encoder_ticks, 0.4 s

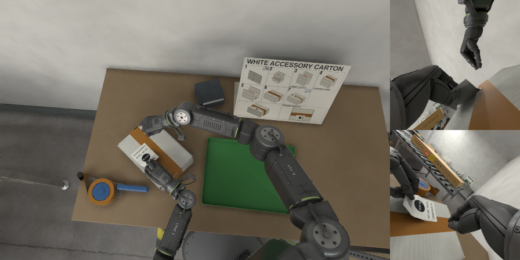R joints 66 24 -71 62 105 -39 -47, 654 -26 165, 16 30 -94, 43 83 34, 0, tips 12 34 104, 18 42 106, 3 41 105, -10 42 102, -23 75 92. L joints 21 10 -59 92 -70 -71 88, 561 31 140, 82 18 -54, -52 -13 -84, 0, tips 12 -36 102, 18 -42 105, 4 -44 104, -10 -35 100, -23 -40 92. Torso joints 741. Base. Camera 311 -4 1066, 26 -19 -95, -59 -81 0
2795,2321,1235,2752,3239,1605,1512,0,12,34,104,18,42,106,3,41,105,-10,42,102,-23,75,92,2290,2165,1380,3090,1252,1241,3050,0,12,-36,102,18,-42,105,4,-44,104,-10,-35,100,-23,-40,92,741,0,0,2048

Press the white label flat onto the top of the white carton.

2782,2297,1221,2750,3218,1634,1529,0,13,38,103,18,40,104,3,41,104,-10,42,102,-23,75,91,2290,2166,1380,3090,1253,1241,3050,0,14,-64,86,15,-15,88,4,-31,96,-10,-35,100,-23,-40,92,741,0,0,2048
